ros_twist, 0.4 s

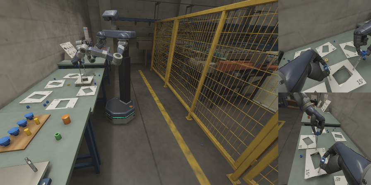R 439 -109 1031, -15 40 -90, 94 34 0, 4, tips 16 32 124, 16 58 126, 7 44 66, -10 42 58, -21 41 53. L 546 22 1031, -27 -32 -91, -77 64 0, 4, tips 16 -32 124, 16 -58 126, 7 -44 65, -10 -42 58, -21 -41 53. Base. Camera 1022 1231 1380, -68 -55 -49, -64 76 4

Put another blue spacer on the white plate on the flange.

right_twist: {linear: {x: 0.002, y: 0.002, z: -0.032}, angular: {x: -0.01, y: -0.01, z: 0.02}}
right_gripper: {position: 0.000}
right_thumb: {thumb_x: 0.000, thumb_y: 0.002, thumb_z: -0.001}
right_index: {index_x: 0.000, index_y: -0.003, index_z: -0.002}
right_middle: {middle_x: 0.000, middle_y: 0.003, middle_z: -0.005}
right_ring: {ring_x: 0.000, ring_y: 0.003, ring_z: -0.005}
right_little: {little_x: 0.000, little_y: 0.000, little_z: -0.002}
left_twist: {linear: {x: 0.002, y: 0.000, z: -0.035}, angular: {x: 0.00, y: 0.00, z: 0.00}}
left_gripper: {position: 0.000}
left_thumb: {thumb_x: -0.001, thumb_y: -0.004, thumb_z: -0.001}
left_index: {index_x: 0.000, index_y: 0.003, index_z: 0.000}
left_middle: {middle_x: 0.000, middle_y: 0.000, middle_z: -0.003}
left_ring: {ring_x: 0.000, ring_y: 0.000, ring_z: -0.002}
left_little: {little_x: -0.001, little_y: -0.001, little_z: -0.003}
cmd_vel: {linear: {x: 0.000, y: 0.000}, angular: {z: 0.000}}
